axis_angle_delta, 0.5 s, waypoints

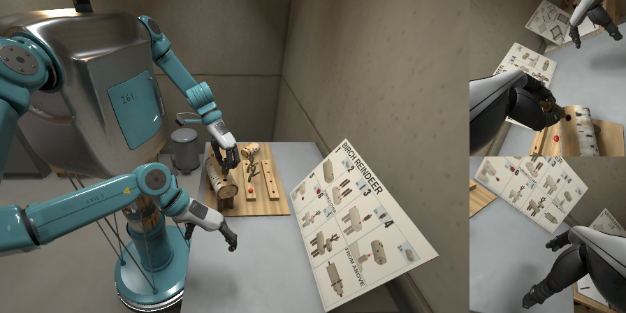R 420 -260 959, 2 0 -100, 100 2 2, 96, tips 15 -11 123, 23 100 126, 6 104 125. L 399 -27 1017, 4 -2 -100, -87 49 -5, 16, tips 15 -32 124, 24 -63 125, 6 -63 125. Base. Camera 550 -574 1460, -17 79 -59, 97 22 1

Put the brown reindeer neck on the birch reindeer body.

right position: 0.0 0.0 0.0; rotation: 0.08 0.53 0.85 0.2; thumb: 0.0 0.0 0.0; index: 0.0 0.4 -0.1; middle: 0.0 0.1 0.0
left position: 0.0 -0.1 -0.4; rotation: -0.85 -0.32 -0.42 0.3; gripper: 0.1; thumb: 0.1 -1.4 -0.4; index: -0.1 0.7 -0.2; middle: 0.0 0.7 -0.3
base: 0.0 0.0 0.0
